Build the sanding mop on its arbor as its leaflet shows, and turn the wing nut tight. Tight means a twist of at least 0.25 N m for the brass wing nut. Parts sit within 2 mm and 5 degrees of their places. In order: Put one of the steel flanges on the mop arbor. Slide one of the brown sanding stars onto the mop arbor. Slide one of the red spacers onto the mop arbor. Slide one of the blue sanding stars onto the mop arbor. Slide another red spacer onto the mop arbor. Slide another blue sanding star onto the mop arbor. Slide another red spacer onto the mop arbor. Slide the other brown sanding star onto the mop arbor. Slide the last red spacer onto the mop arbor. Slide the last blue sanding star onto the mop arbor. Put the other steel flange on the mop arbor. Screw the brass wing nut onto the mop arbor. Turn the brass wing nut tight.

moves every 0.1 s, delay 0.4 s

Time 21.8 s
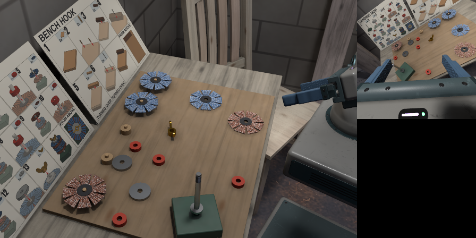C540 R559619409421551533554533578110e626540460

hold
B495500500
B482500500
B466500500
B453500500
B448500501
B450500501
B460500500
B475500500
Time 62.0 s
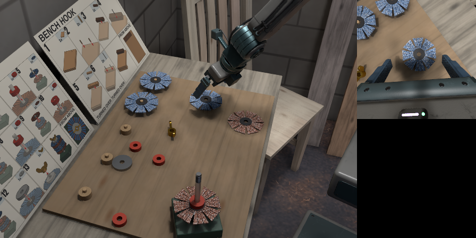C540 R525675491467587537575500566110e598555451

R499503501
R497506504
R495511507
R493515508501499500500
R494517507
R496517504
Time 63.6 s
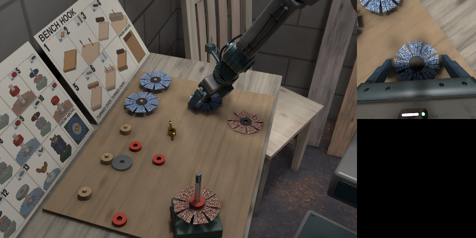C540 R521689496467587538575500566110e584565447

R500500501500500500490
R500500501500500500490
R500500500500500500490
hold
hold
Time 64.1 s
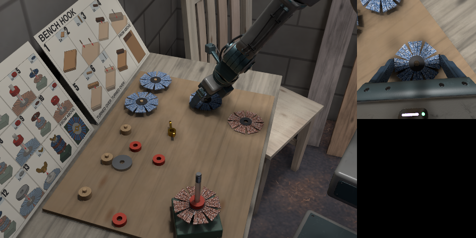C540 R521689495467587538575500566099e584565447

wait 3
R500494500
R500488497
R499482486500498500500
R498479474500495500500
R496477462500494500500
R496476456500493500500
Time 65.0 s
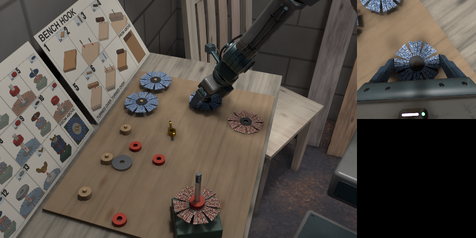C540 R521688496468587538575500566099e585565448

R495476453500492500500
R495476453499492499500
R495476454499492499500
R495476454500493500500
R495476452500492500500
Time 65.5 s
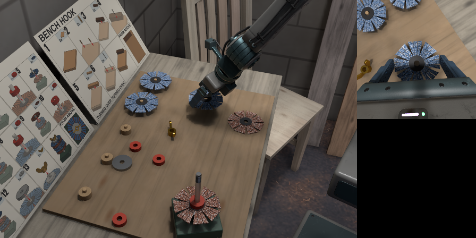C540 R520677481464587535570500572099e595557447

R494476452500492500500
R494477453500492500500
R495478452500493500500
R495480451499493500500
R495481451499492500500
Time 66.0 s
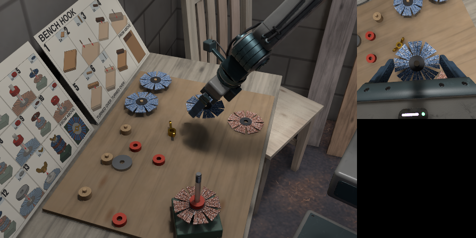C540 R518664455460587530559499581099e604551442

R494483451500492500500
R494485449500492500500
R494489448500492500500
R495491448500492500500
R495492448500492500500
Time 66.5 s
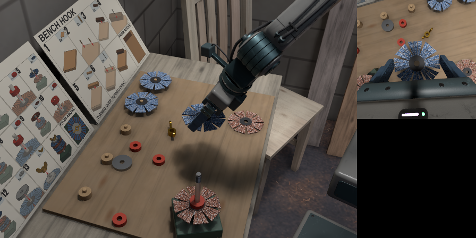C540 R515652430457587523547500588099e609549438

R495494448500492500500
R495497453499494501500
R496500460499495501500e490507483
R497503472500497500500
R498505483
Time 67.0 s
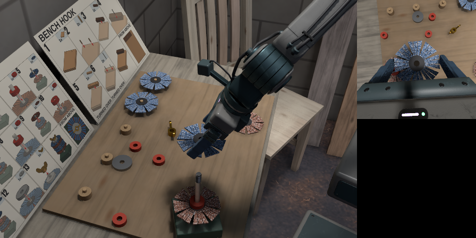C540 R512646402454587517533499594099e605551431

R499503493
R500501498
hold
hold
R500501501
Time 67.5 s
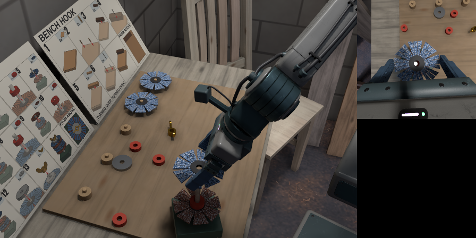C540 R510647383453587513526499597099e600554424

R501502502
R500505501
R500507500
R500509500
R500511500
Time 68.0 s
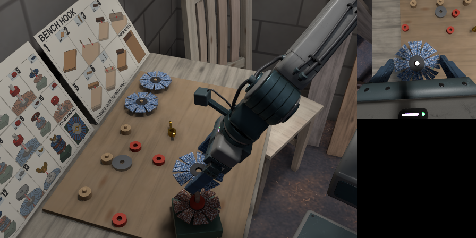C540 R510647383453587513526499597099e599555424

R500512500
R500513500
R501515500
R501518501
R500521500
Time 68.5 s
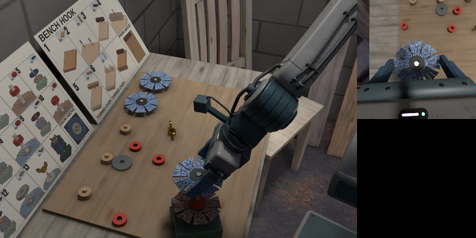C540 R510652383453587513526499596099e598556423

R500523500
R500522500
R501520500
R501515500
R500509500
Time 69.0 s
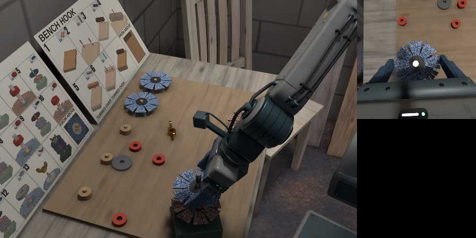C540 R511662383453587513526499596099e595558421

R500504500
hold
hold
R500500501500499500514
hold
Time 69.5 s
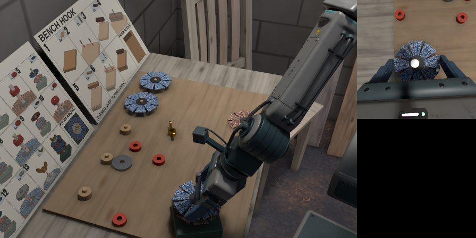C540 R511670383453587513526499596099e591562418

hold
hold
R503495499
R507489498
R511480496
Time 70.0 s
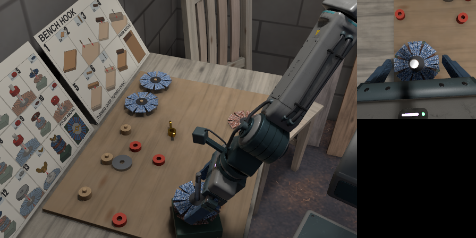C540 R511670383452587513525499597110e591562418

R509475496500498500500
R488477498500493501500
R465483500500488502460
R451491502500486502460
R449494502500486502460
R451501502500486502478
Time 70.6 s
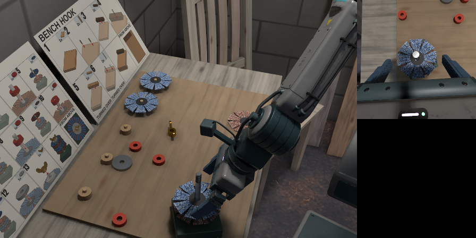C540 R514663382452587512524500597110e596558420

R451508502500485502500
R454519501500485502500
R460526501499486503500
R469530500499488503500
R477529500500490502500
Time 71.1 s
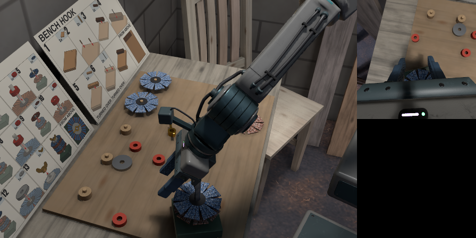C540 R491658382448585501501500600048e585565427

R486523500500493501500
R492515500499496501500
R497507501
hold
hold
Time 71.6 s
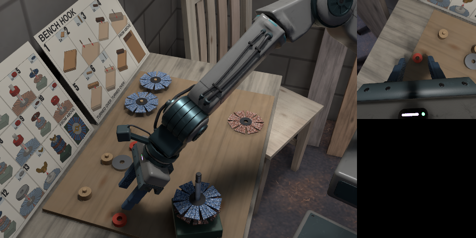C540 R472671382447584488477500597048e569581433

hold
R498504499
R497509498
R496516498
R495519498
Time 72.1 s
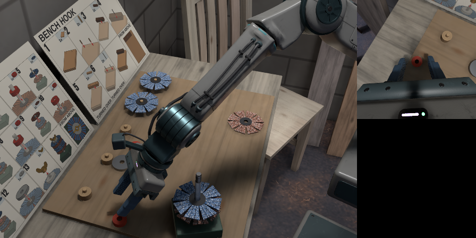C540 R470675382446583485474500597048e567585434

R497521498501500499500
R499520499
R500516500500500500500
R500511501
R500506500
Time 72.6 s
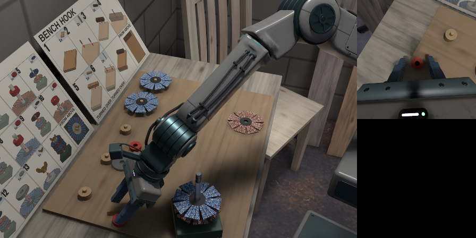C540 R468682382447583486474500597048e565589433

hold
hold
R500500500500500500460
R500500500500500500460
R501500500500500500466
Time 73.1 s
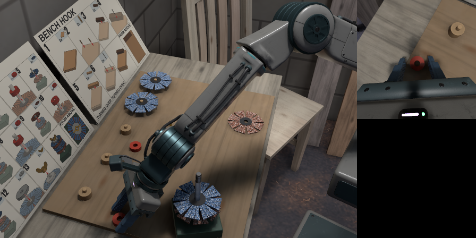C540 R468688381447584486474500597048e563593431

hold
hold
hold
R500494500
R501486500
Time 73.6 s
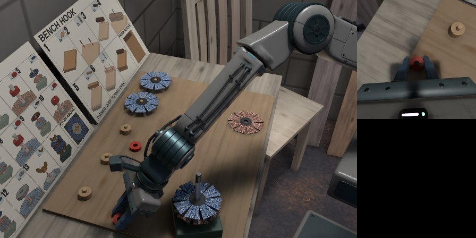C540 R468688381447584486474500597031e563593431

R507476501
R513468501
R520460500
R524456500
R526455501
R527456501500501500500
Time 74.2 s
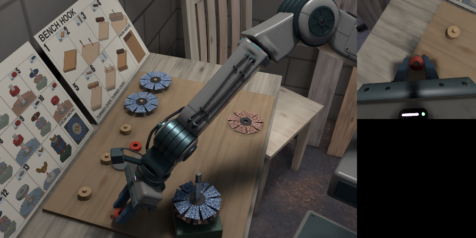C540 R470681381447583486474500597031e564590432

R530458500
R534461500
R540468501
R544476501
R543486500500501499500
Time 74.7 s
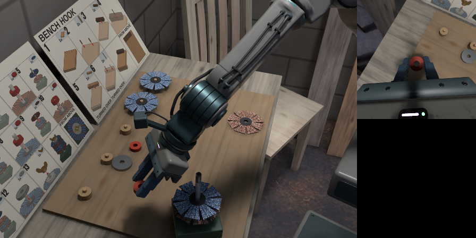C540 R483658382446583486475500597031e577571436

R538495500
R528502501
R518504501
R508503500
hold
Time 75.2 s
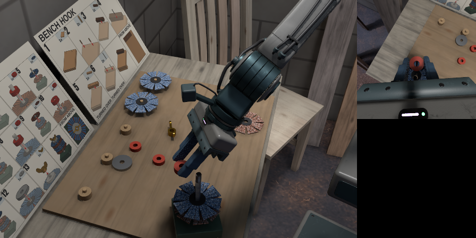C540 R504645382446583487476500597031e596555437

hold
hold
R500502501
R500505501
R500507500
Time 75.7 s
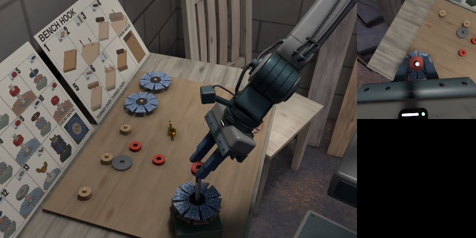C540 R510646382447584487476500597031e602552437

R501508500
R501510500
R500512500
R500514500
R500515500
R500519500
